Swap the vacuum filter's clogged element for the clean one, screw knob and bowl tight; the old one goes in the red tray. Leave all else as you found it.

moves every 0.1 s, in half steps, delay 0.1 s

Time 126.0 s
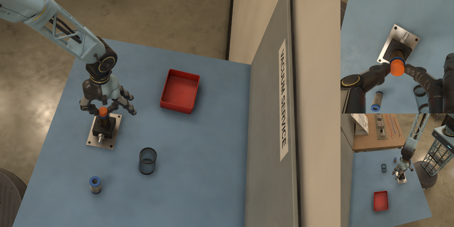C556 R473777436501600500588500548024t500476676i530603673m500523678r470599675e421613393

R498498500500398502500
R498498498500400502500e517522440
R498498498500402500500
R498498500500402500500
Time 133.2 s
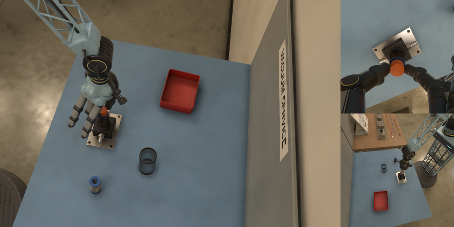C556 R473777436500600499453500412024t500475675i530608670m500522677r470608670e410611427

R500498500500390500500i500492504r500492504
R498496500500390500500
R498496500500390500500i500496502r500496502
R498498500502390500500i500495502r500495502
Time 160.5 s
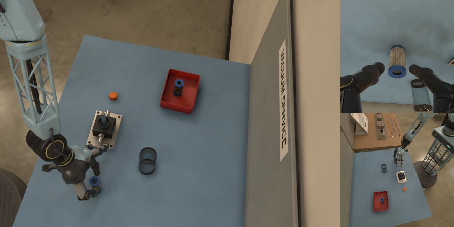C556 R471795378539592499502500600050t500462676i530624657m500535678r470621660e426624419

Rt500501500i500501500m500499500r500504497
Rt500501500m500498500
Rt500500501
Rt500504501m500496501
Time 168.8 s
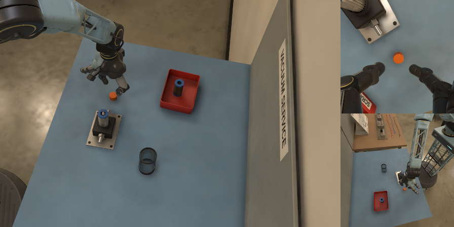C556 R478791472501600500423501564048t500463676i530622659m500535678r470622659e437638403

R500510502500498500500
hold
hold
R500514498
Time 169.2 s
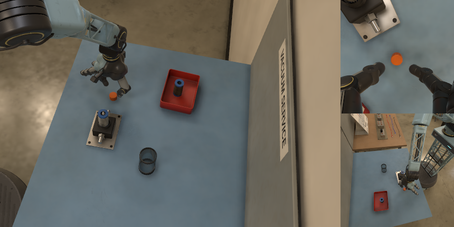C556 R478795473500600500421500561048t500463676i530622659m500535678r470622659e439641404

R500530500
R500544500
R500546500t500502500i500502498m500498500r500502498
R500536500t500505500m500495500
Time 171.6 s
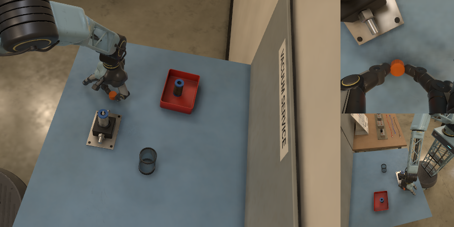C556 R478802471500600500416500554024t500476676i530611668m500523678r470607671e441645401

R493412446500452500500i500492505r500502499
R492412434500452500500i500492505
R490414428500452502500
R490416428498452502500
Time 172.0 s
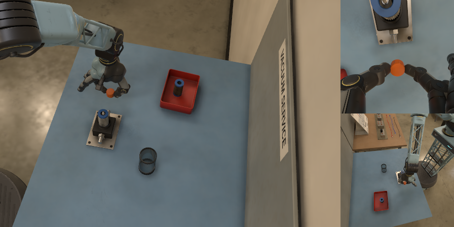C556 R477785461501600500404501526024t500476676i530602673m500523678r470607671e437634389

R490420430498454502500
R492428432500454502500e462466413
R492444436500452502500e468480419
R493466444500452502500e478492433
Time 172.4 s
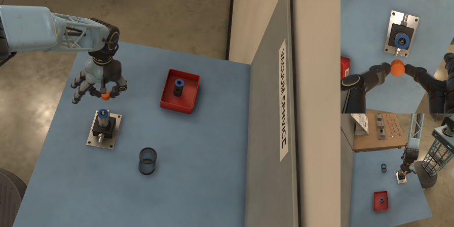C556 R474766444501600500401501486024t500476676i530599675m500523678r470608670e426623366

R495496460500452500500e493508452
R497520474498456500500e507522466
R498528484498468502500e514526480
R498524494500480502500
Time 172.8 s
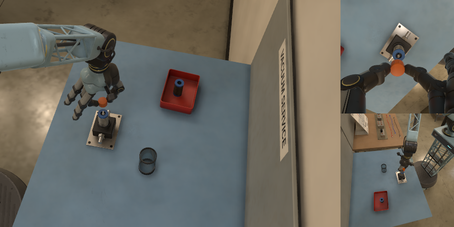C556 R473765436501600500410501456024t500476676i530599675m500523678r470608670e426625359

R498512500
R498504500500498500500
hold
hold
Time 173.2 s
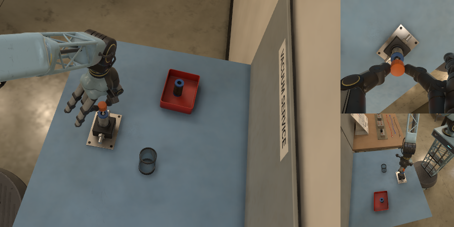C556 R473769436500600500415500448024t500476676i530599675m500523678r470608670e427627357

R500508500
R500516500
R502524500
R500526500
R500524502
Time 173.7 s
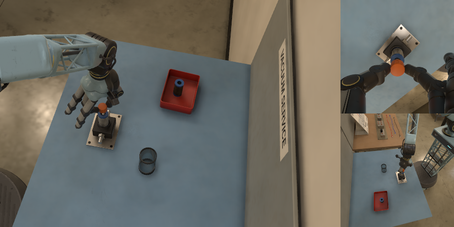C556 R473772436500600500415500448024t500476676i530599675m500523678r470608670e429629358

R500520502
R500514500
R500510498
hold
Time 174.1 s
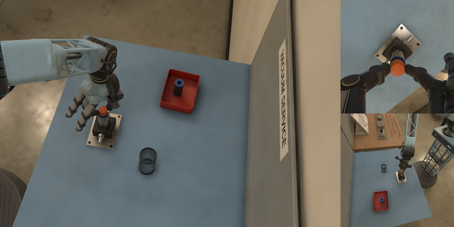C556 R473777436500600500415500448024t500476676i530599675m500523678r470608670e431632359

hold
R498502500500532500500
R498502500500568500500
R498502500500584500500e491474534
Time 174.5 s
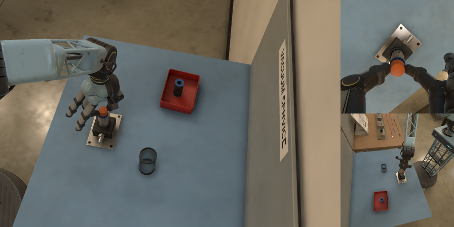C556 R473777436500600500407500463024t500476676i530599675m500523678r470608670e430629362

R498502498500590500500
R498502498500592500500
R498502498500592500500
R498502498500592502500
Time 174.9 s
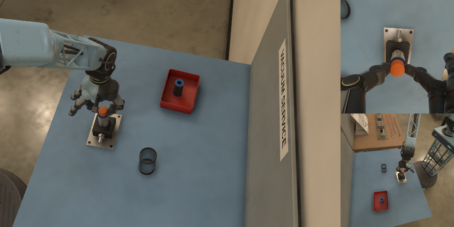C556 R473777436501600500404500529024t500476676i530599675m500522677r470608670e427623371

R498502498500594502500e491480542
R498502500500594500500
R498502500500596500500
R498502500500598502500
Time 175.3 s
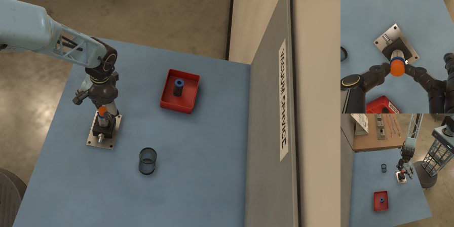C556 R473777436501600500447500585024t500476676i530599675m500523677r470608670e425617381

R498502500500600502500
R498502500500602500500
R498502500500604500500
R498502500500606500500
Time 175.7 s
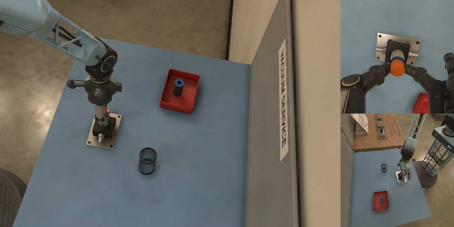C556 R473777436501600500521500598024t500476676i530599675m500523678r470608670e421613393

R498502500500608502500
R498502500500608502500
R498502500500608500500e487492550
R498502500500610500500
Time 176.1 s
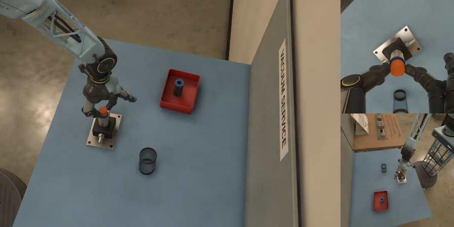C556 R473777436500600500586500551024t500476676i530599675m500523678r470608670e418611404

R498502500500614500500
R500502500500614500500
R500502500500614500500
R500502500500614500500
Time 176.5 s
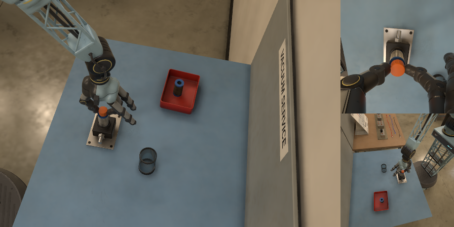C556 R473777436500600500598500478024t500476676i530599675m500523678r470608670e415610413

R500502500500614500500
R498502500500614500500
R498502500500614502500
R500502500498612502500
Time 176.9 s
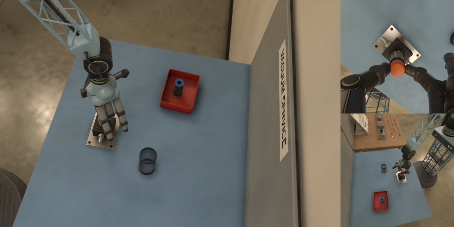C556 R473777436500600501536501407024t500476676i530599675m500523678r470608670e410610428

R500502500498608500500e483512554
R498502500498606500500
R498502498500604500500
R498502498500604500500
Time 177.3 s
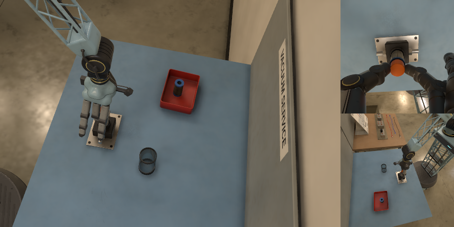C556 R473776436500600500464500407024t500476676i530599675m500523678r470608670e407612437

R498502498500604500500
R498502498498596502500t500508497m500488496
R498502500498582502500t500501500m500499500
R498502500500558500500t500499500m500501500
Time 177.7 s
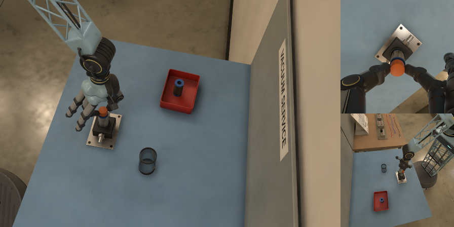C556 R473776436500600500409500458024t500475676i530599675m500523678r470608670e403616448

R498502498500526500500
Rm500501500
Rt500500499
R498500500500500500500t500496500m500505500
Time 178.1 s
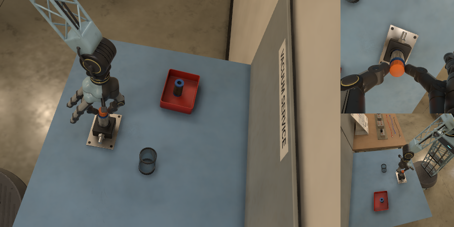C556 R473777436500600500401500484028t500473676i530599675m500524678r470608670e402618452

Rm500504500
R500500500t500496500
R500500500500484500500t500498500i500505497r500503498
R500500500500452500500i500514491r500509494
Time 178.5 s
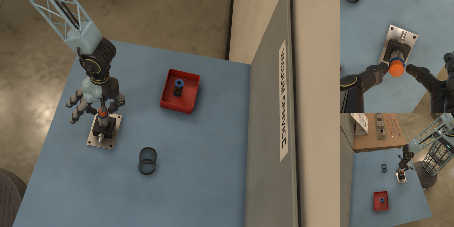C556 R473777436500600500402500482036t500469676i530599675m500528678r470608670e402617452

R502498498500426500500i500515491r500508494
R502498500500408500500i500515490
R500498500500400500500i500512490r500505496
R500496500500396500500i500507494r500505496
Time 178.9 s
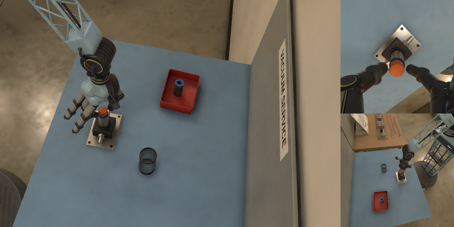C556 R473777436500600500428500430036t500469676i530617664m500528678r470614666e405614443

R500498500500394500500i500505496
R500500500502392500500i500503497r500505496
R500498500502392500500i500505496r500505496
R500498498500392500500i500504496r500505496
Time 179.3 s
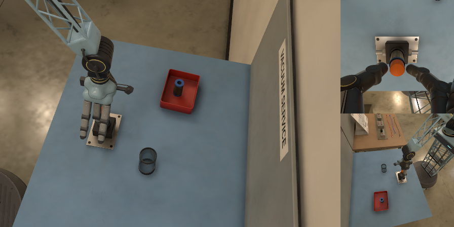C556 R473776436500600500502500400036t500469676i530621661m500528678r470618663e409611431

R498500500500390500500r500505495
R500500500502388500500r500504496e522494435
R500498498502388500500r500504496
R500498498500388500500r500503497
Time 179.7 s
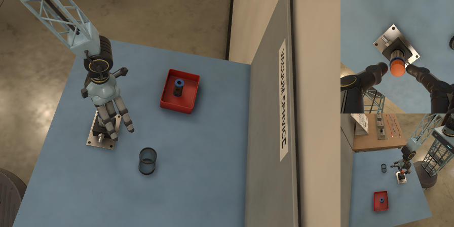C556 R473776436500600500570500428036t500469676i530624657m500528678r470620661e412610422

R498500502500388500500
R500500500500388502500
R500500496500390502500r500503497
R500500498500392500500r500503497
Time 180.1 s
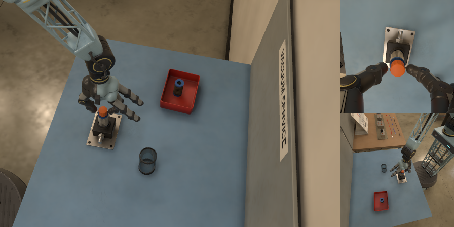C556 R473776436500600500599500517036t500469676i530624657m500528678r470619662e417610407

R500500500500392500500r500506494e518510438
R500500500500394500500r500507494
R500500498502394500500
R500500500502396500500r500504497
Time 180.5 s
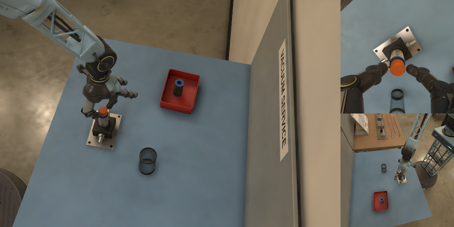C556 R473776435501600500554500584036t500469676i530624657m500528678r470621661e420612395

R500500500500398500500r500503497
R500500500500400500500
R500500500500402500500
R500500500500404500500
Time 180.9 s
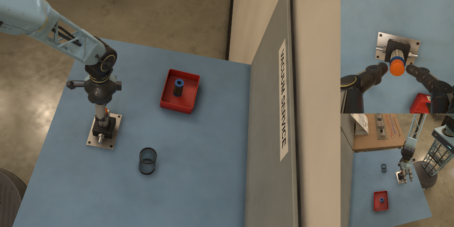C556 R473776436500600500478500598036t500469676i530624657m500528678r470624657e423616383

R498500500500404500500
R500500500500406500500
R500500498500408500500
R500500500500408500500e515530450
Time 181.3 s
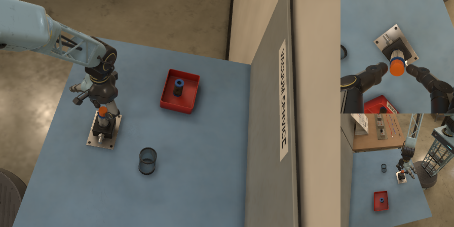C556 R473776436500600500424500565036t500469676i530624657m500528678r470625657e426620376

R500500500500408500500
R500500500500410500500
R500500500500412500500t500502500m500499500
R500500500500420498500t500505500m500495500
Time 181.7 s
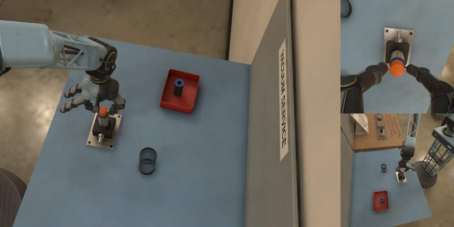C556 R473776435500600500400500500036t500469676i530624657m500528678r470625657e429626365

R500502500500432498500t500505500
R500500500500460500500t500505500m500495500e506518480
Rt500505500m500495500
Rt500503499i500499501m500496499r500499501
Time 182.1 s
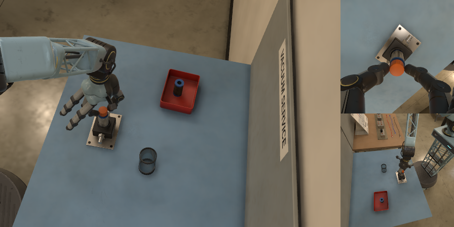C556 R473776435500600500412500452028t500473676i530624657m500524678r470625657e430631359

Rt500508497i500495505m500487495r500493506
R498500500500506500500t500513495i500493506m500480492
R498500500500534500500t500514495i500493506m500479492r500492506
R500500500500564500500t500515495i500492506m500479492r500492506
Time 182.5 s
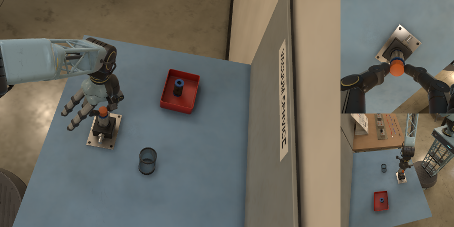C556 R473776435500600500411500454025t500474676i530621660m500522677r470620661e430631360

R500500502500582500500i500492506r500492506
R500498500500588500500i500492506r500492505
R500500500500590500500t500514495i500492505r500492505e489474536
R500500500500592500500i500492505r500492505
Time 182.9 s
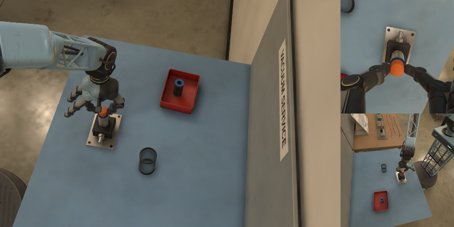C556 R473776435500600500402500518024t500475676i530611668m500522677r470609668e428624369

R500500500500594500500i500494504r500492505
R500500500500594500500i500494504r500492505
R500500500500594500500i500496502r500493504
R500500500500596500500i500499500
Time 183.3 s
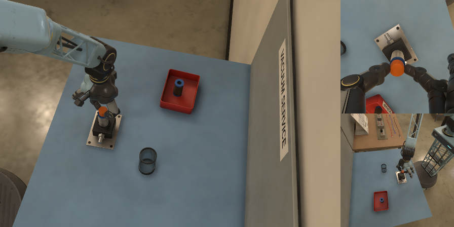C556 R473776436500600500438500579024t500475675i530603673m500522677r470600674e425618380

R500500500500598500500
R500500500500598500500i500498501r500499500
R502500500500600502500
R502500500500602502500
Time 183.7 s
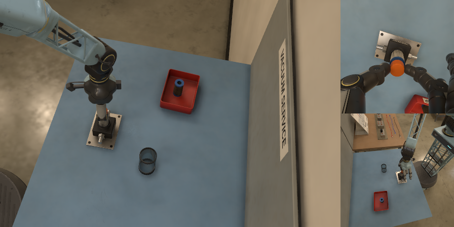C556 R473776436500600500499500600024t500475675i530602673m500522677r470597676e422614388

R500500498500604500500i500497501r500498501
R500500498500606500500e485488548
R500500498500608500500
R500500498500608500500i500497501r500499500
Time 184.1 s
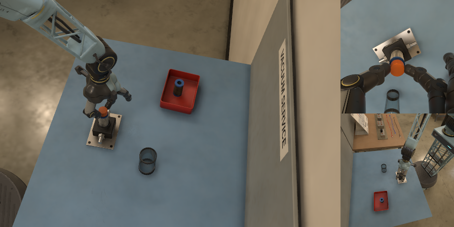C556 R473776436500600500571500571024t500475675i530597675m500522678r470595676e419612399

R500500498498610500500
R500502498498612500500
R498502498500612500500
R498500498500612500500
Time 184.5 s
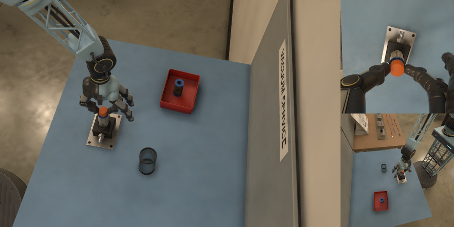C556 R473776436500600500599500483024t500475675i530595676m500522678r470594676e414610414

R498502498500612500500
R498502498500612500500e485502550
R498502498500614502500
R498502498498612502500
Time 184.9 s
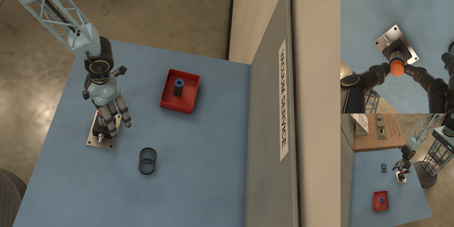C556 R473776436500600501551500414024t500475675i530595676m500522677r470594676e411610425

R498502500498610500500
R498502500498608500500
R498502500500606500500
R498502500500604500500
